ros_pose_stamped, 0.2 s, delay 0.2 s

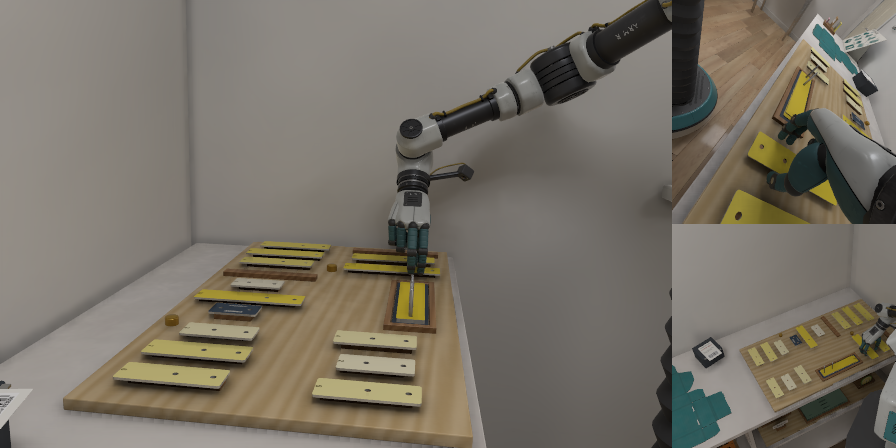R 267 -553 39, 2 2 -100, 57 82 3, 50, tips 15 14 125, 24 78 125, 6 79 125, -10 40 66, -21 39 59. Base. Camera 913 398 341, -44 -88 -20, -90 44 2
pose: {position: {x: 0.2673, y: -0.5531, z: 0.0393}, orientation: {x: 0.297, y: 0.955, z: 0.012, w: 0.004}}
gripper: {position: 0.0496}
thumb: {thumb_x: 0.0151, thumb_y: 0.0143, thumb_z: 0.1246}
index: {index_x: 0.0236, index_y: 0.0785, index_z: 0.1253}
middle: {middle_x: 0.0058, middle_y: 0.0792, middle_z: 0.1252}
ring: {ring_x: -0.0099, ring_y: 0.0401, ring_z: 0.0659}
little: {little_x: -0.0214, little_y: 0.0389, little_z: 0.0594}
base: {forward: 0.0000, left: 0.0000, turn_left: 0.000}

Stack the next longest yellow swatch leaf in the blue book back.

pose: {position: {x: 0.2674, y: -0.5527, z: 0.0339}, orientation: {x: 0.297, y: 0.955, z: 0.010, w: 0.005}}
thumb: {thumb_x: 0.0153, thumb_y: 0.0135, thumb_z: 0.1246}
index: {index_x: 0.0236, index_y: 0.0783, index_z: 0.1252}
middle: {middle_x: 0.0057, middle_y: 0.0793, middle_z: 0.1253}
ring: {ring_x: -0.0099, ring_y: 0.0401, ring_z: 0.0657}
little: {little_x: -0.0206, little_y: 0.0391, little_z: 0.0589}
base: {forward: 0.0001, left: -0.0001, turn_left: 0.000}
